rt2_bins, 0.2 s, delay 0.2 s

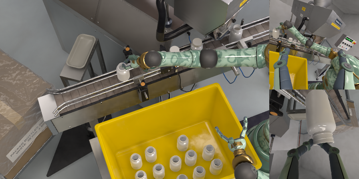R 606 -415 1086, 56 -54 -62, 65 75 -6, 0, tips 0 -4 96, 0 5 97. L 387 80 1297, -22 -97 -7, -90 17 40, 83, tips 0 50 96, 0 -49 97. Camera 786 518 2540, -11 -48 -87, -94 35 -8

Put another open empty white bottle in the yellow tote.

0 129 135 130 130 126 125 255 128 128 128 128 128 128 128 128 128 128 128 128 0 128 128 128 128 128 128
